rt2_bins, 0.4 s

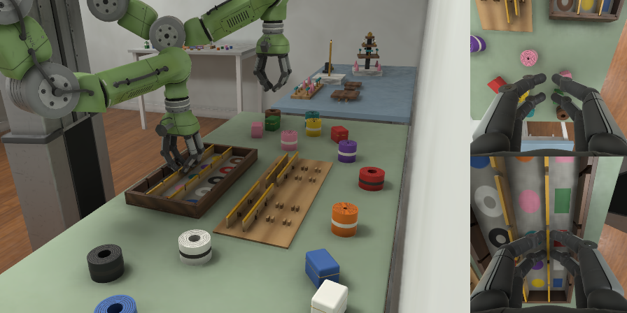R 206 7 33, 1 2 -100, -97 25 -1, 4, tips 18 -11 145, 18 9 146, -18 9 145, -18 -11 145. L 415 273 182, -1 0 -100, -97 24 1, 8, tips 18 12 146, 18 -12 146, -18 -12 147, -18 12 147. Base. Camera 495 -905 439, -16 91 -38, 99 15 -3

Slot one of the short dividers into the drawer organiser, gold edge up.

0 143 117 147 128 128 128 237 128 126 129 128 130 129 128 130 129 128 127 128 141 62 92 128 128 128 239 128 128 128 128 128 128 128 128 128 128 128 128 128 128 128
